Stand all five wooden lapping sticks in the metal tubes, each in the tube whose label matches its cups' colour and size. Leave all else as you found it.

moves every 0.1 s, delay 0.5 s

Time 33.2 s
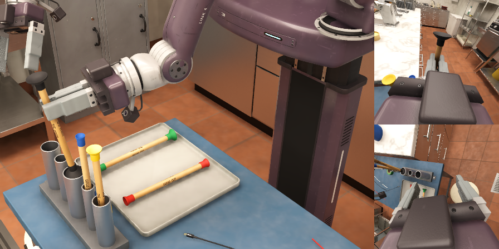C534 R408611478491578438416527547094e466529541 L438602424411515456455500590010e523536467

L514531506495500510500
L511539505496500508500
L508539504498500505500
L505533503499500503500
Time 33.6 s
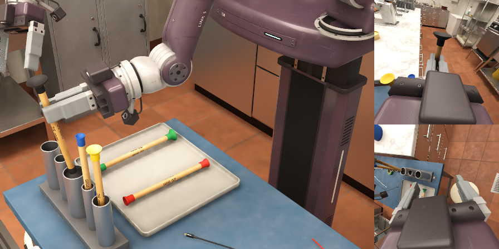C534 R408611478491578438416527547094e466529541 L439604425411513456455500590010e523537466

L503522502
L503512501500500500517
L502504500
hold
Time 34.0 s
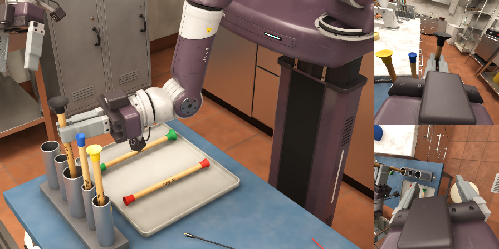C534 R408611478490578438416527547094e466529541 L443618427410501455455500590010e519555464

hold
hold
hold
L512499506
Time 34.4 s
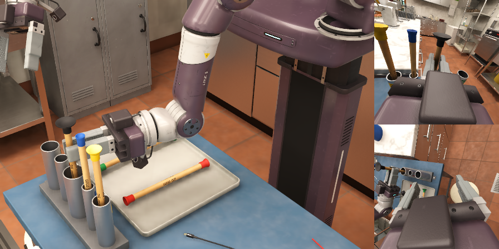C534 R408611478490578438416527547094e466529541 L444625427410500455455500590027e518561464

L521499510
L519500510502500497500
L513503506505500493500
L511507506508500488500
L513510507510499485500
L514511508511499483500
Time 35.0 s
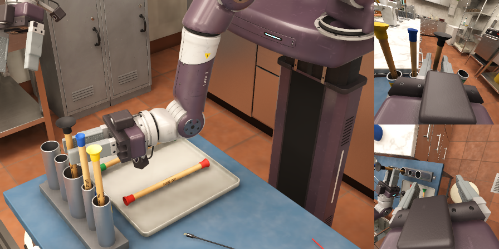C534 R408611478491578438416527547094e466529541 L446625428410500455455500590027e518560464

L515512508511499483507
L515512507511500483500
L515513507511499482500
L515513507511499482500
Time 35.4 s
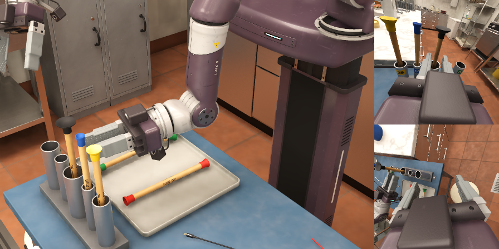C534 R408611478491578438416527547094e466529541 L452627431411515456455498589027e520552465

L515514509511499483500
L516513508511499483500
L516513508511498482500
L516513508511498482500
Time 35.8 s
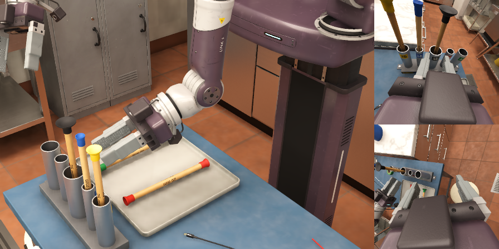C534 R408611478491578438416527547094e466529541 L458633434419542460453495588034e522542467

L515514508511498482500
L515514508511498482500
L515514508510498482500
L515514508510498483500
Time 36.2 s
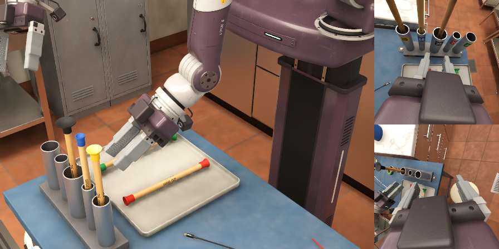C534 R408611478491578438416527547094e466529541 L464639438433566467450493587034e524535467

L515514508510498483500
L515513507510498482500
L514513506509498482500
L510510505507498486500
